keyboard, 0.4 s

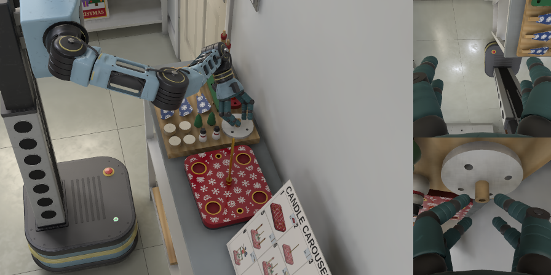R 160 1400 1281, 40 75 -53, 80 0 60, 30, tips 19 -23 131, 19 23 131, -19 23 131, -19 -23 131. L -112 1156 1723, 0 100 0, 23 0 -97, 112, tips 19 66 131, 19 -66 131, -19 -66 131, -19 66 131. Base. Camera 1475, 3 76 65, 100 -4 0

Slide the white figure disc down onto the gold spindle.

R> f3 x3 thumb 0 3 0 index 0 -3 0 middle 0 -2 0 ring 0 2 0
